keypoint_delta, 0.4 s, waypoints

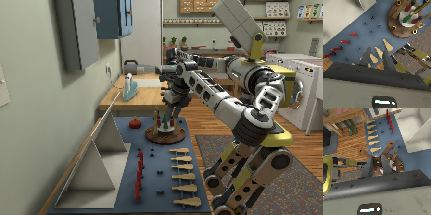R 55 295 1066, -1 67 -75, -100 -1 1, 25. L 39 344 810, -23 94 26, 76 0 65, 33. Base. Camera 562, 0 35 94, 100 0 0

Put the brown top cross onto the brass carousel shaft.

R504503501481500502531500500 L500500500 B500500500
